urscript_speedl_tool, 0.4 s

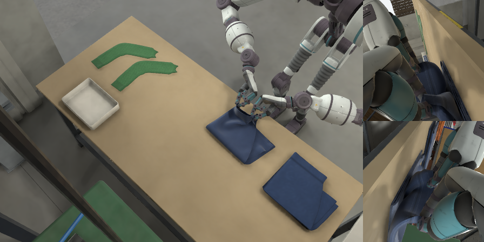R 265 1603 999, -70 32 -64, 66 -5 -75, 0, tips 22 58 152, 24 78 154, 9 56 78. L 346 1606 916, -73 32 -60, 65 9 -75, 0, tips 23 -46 152, 25 -69 154, 9 -56 79. Base. Camera 1677, -2 88 48, 100 2 0

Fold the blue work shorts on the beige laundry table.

speedl(in_tool([0.058, -0.003, -0.030, 0.00, -0.02, 0.00]), a=5) # right
rq_move(254) # right
set_thumb([0.000, 0.000, 0.000]) # right
set_index([0.000, 0.000, 0.000]) # right
set_middle([0.000, 0.000, 0.000]) # right
speedl(in_tool([0.059, 0.003, -0.032, 0.01, -0.02, 0.00]), a=5) # left
rq_move(255) # left
set_thumb([0.000, 0.000, 0.000]) # left
set_index([0.000, 0.000, 0.000]) # left
set_middle([0.000, 0.000, 0.000]) # left
set_base([0.000, 0.000, 0.000])
